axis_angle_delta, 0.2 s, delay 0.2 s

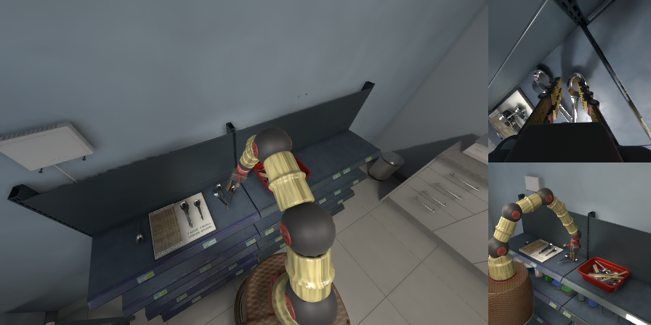R 649 139 36, 10 33 -94, -28 -89 -35, 36. Base. Camera 58 178 956, 65 -13 -75, -20 -98 0

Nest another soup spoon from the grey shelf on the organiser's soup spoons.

position: -1.2 -0.5 2.1; rotation: -0.77 0.06 -0.64 4.2
base: 0.0 0.0 0.0
